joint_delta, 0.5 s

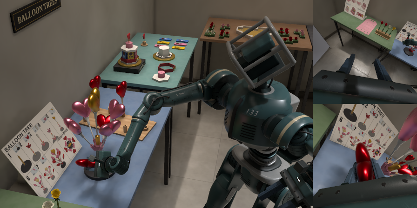R joints 87 14 -129 54 -128 87 68, 644 -335 175, 32 -84 -43, -39 -53 75, 37. L joints 58 112 -36 113 -56 57 -16, 401 426 482, 72 -32 -62, -40 -91 0, 57. Torso joints 431. Base. Camera 1019 889 1217, -43 -74 -51, -87 50 1

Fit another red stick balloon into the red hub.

R500501500501500500501520 B500500500
